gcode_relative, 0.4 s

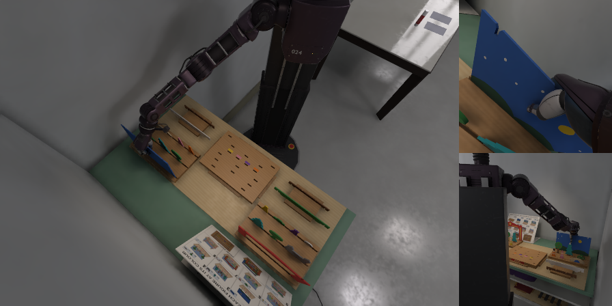R 437 -589 980, -1 0 -100, 90 -44 -1, 0, tips 13 33 104, 18 44 105, 4 43 104, -11 42 102, -24 41 92. Base. Camera 843 -165 1953, -42 -6 -90, -15 99 0

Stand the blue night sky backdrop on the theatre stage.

G91 G1 X20.1 Y34.1 Z31.2
M100 (middle) -0.5 0.6 0.9
M100 (little) 0.1 1.2 -0.1
